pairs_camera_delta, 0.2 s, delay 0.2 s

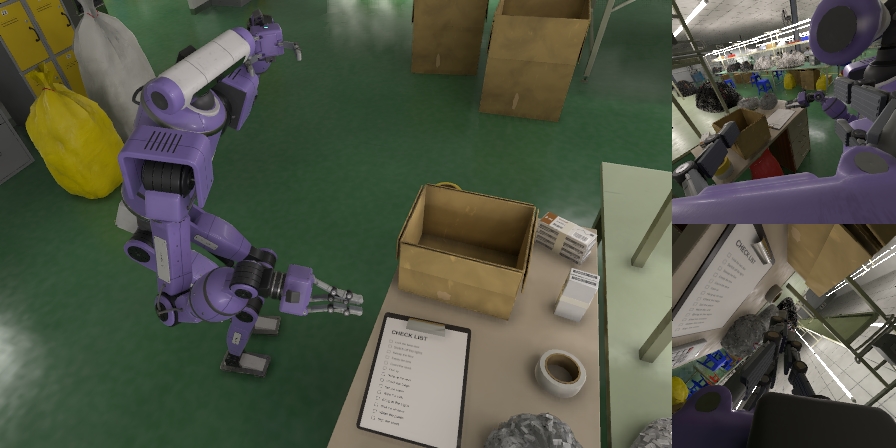R 42 177 1012, 97 21 7, 22 -94 -27, 3. L -174 -468 1270, 27 70 -66, -96 21 -17, 128. Camera 1017, -7 -72 -69

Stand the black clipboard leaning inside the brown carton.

R: position x=+35 y=+46 z=+26 rotation rx=+13.4 ry=+2.8 rz=+10.6 grip=+3 | L: rotation rx=+0.0 ry=+0.0 rz=+0.0
